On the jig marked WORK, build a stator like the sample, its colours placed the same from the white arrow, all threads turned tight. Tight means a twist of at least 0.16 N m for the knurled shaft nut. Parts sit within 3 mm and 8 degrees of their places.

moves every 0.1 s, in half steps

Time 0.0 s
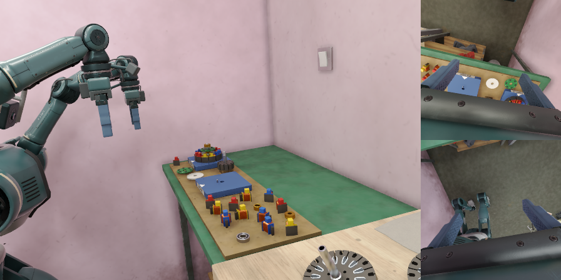C513 R434536441501600500531500405110e380511397 L427550533500600500470500595110e359512559

hold
R500494500 L500494500
R500482500e500482500 L500482500e500482500
R500464500e500464500 L500464500e500464500
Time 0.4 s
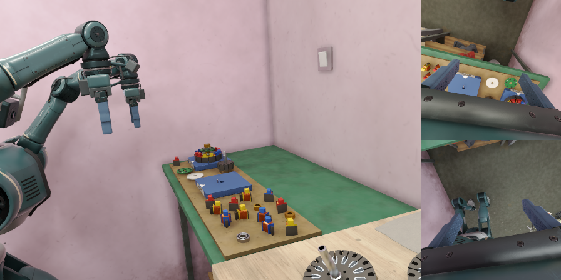C513 R434533441501600500531500405110e380510397 L427547533500600500470500595110e359511559

R500450500e501454502 L500450500e500454500
R500448500e500454504 L500448500e501456497
R500452500e499454503 L500452500e501456497
R500458500e500456500 L500458500e500458500
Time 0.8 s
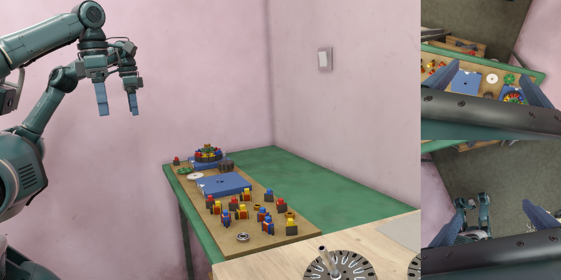C513 R434523441501600500531500405110e380500398 L427536533500600500470500595110e359502558

R500462500e501458497 L500462500e499458503
R500476500e500466493 L500476500e499462505
hold
hold
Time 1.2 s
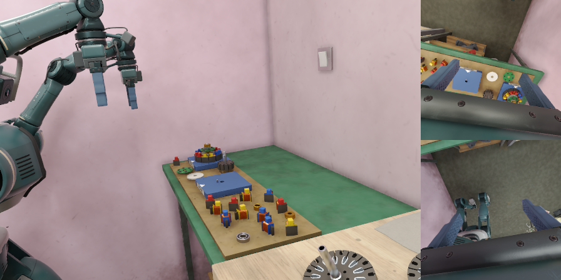C513 R434519441501600500531500405110e380493397 L427532533500600500470500595110e359494559

hold
hold
hold
B501499499
B505496497
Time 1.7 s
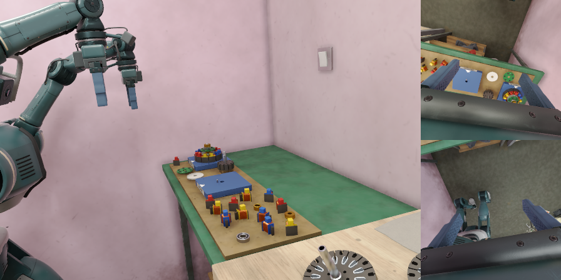C513 R434518441501600500531500405110e380493397 L427532533500600500470500595110e359495559

B511491494
B517485490
B523480487
B528475483
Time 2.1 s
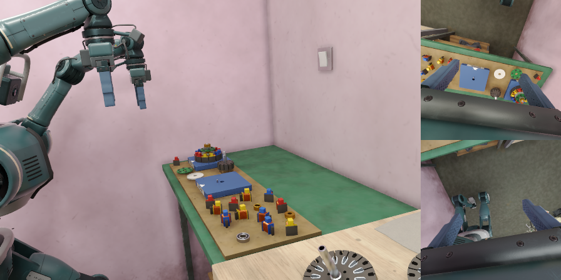C513 R442518434501600500528500404110e386493392 L438532525500600500473500596110e369495555

B533472481
B537468478
B540465477
B542463475
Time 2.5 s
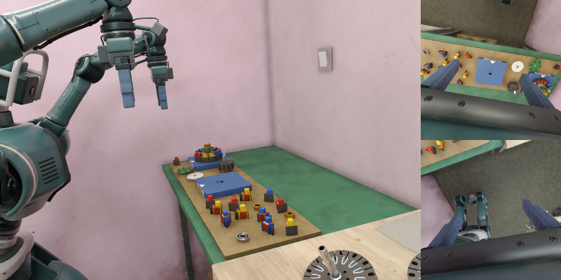C513 R458518417501600500521500402110e398493380 L460532509500600500479500598110e391495543

B544461474
R500500500 B545461473
B545461474
B544462474
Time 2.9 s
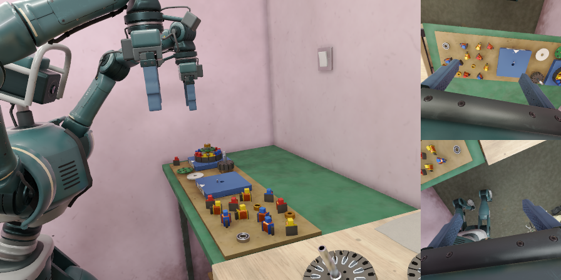C513 R475518396501600500514500401110e412493364 L484532488500600500487500599110e418495527

B542463475
B539465476
B536468479
B532472481
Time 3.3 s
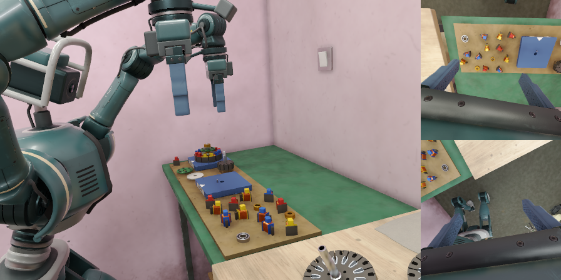C513 R489519377501600500507500400110e424493348 L504532467500600500494500600110e442495511

B527477484
B522481487
B516486490
B510491494
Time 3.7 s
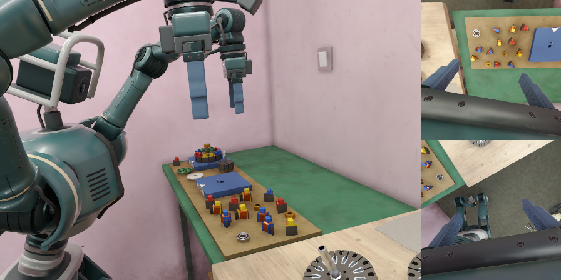C513 R495519366500600500503500400110e431493339 L514532456500600500497500600110e454495501

hold
hold
hold
hold
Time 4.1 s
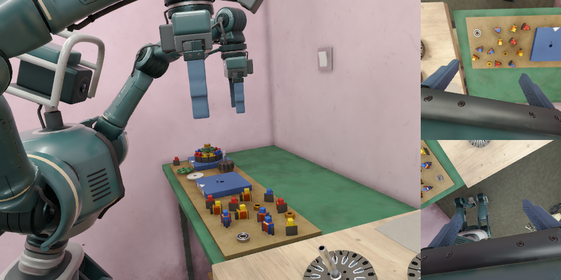C513 R495518366501600500503500400110e431493338 L514532456500600500497500600110e456495500

hold
hold
L501500506
L507500515497498499500
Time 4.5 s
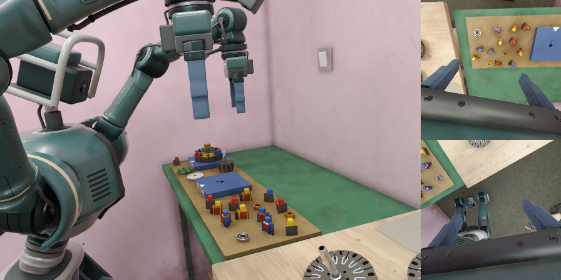C513 R495518366501600500503500400110e431493338 L514532457500600500497500600110e456495500

L516500530497496499500e508510525
L522500548495492499500e514516538
L529500567493488497500e514522555
L533504585492486498500e514528566
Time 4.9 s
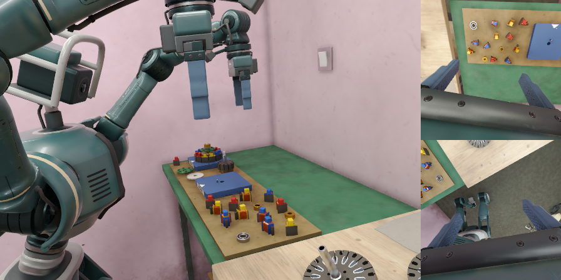C513 R495518366501600500503500400110e431493338 L519532468501600496491504599110e458498508

L538508606492482498500e512536574
L539516623491478496500e510544583
L537524643491472496500e503554591
L530532659492468498500e498560594
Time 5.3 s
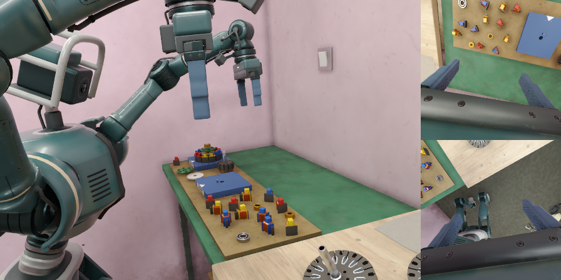C513 R495518366501600500503500400110e431493338 L527536495505599490474511596110e460507525

L522544676495462499500e490566597
L507554687496458500500e476570596
L492562696497456499500e468574594
L474566698499454503500e460574585
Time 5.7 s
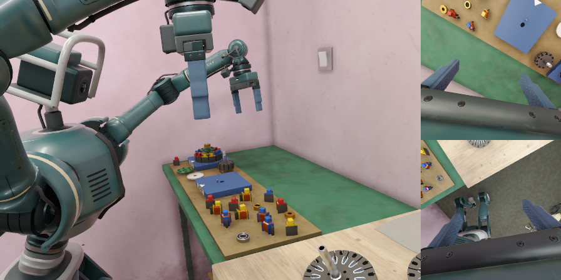C513 R495518366501600500503500400110e431493338 L529546529508599488450515585110e456521545

L454570696502452503500e452572580
L437572687503450505500e443566572
L421570676505452509500e438560560
L412566660506454510500e439552550
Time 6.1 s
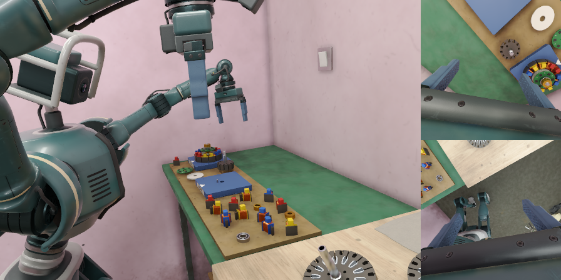C513 R495518366501600500503500400110e431493338 L515562573507600493420510559110e445535560

L409556639506458510500e438546540
L411548619505462509500e447538532
L418538596507468508500e450530525
L429528573507476508500e457520519
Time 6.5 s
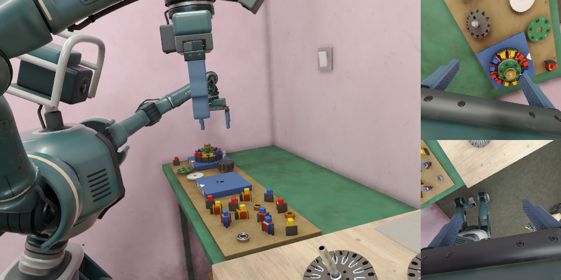C513 R495518366501600500503500400110e431493338 L498571595503600498408504539110e433544568

L447520551504482507500e472512512
L468512528502490503500e485512507
L488504512501496502500e494504501
L498500501
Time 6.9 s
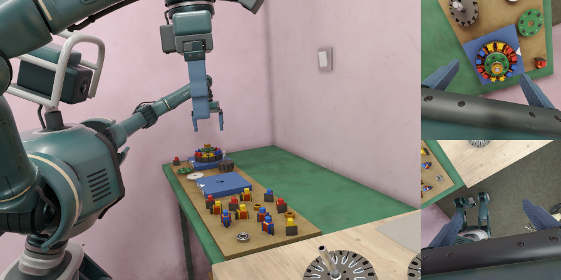C513 R495518366501600500503500400110e431493338 L491574603500600500405500530110e429546569

hold
hold
L508506486500496500460
L516512472500490500460
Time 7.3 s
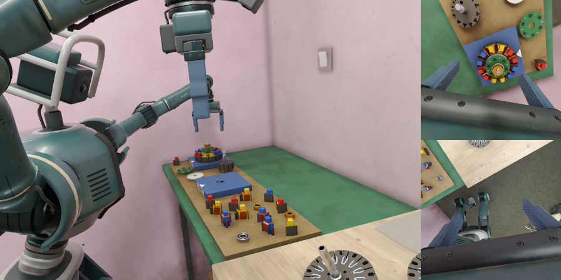C513 R495518366501600500503500400110e431493338 L492575600500600500404500529104e429546569

L525520452502484499460
L534526435502480499460
L539532425500476500460
L541536421500474500460
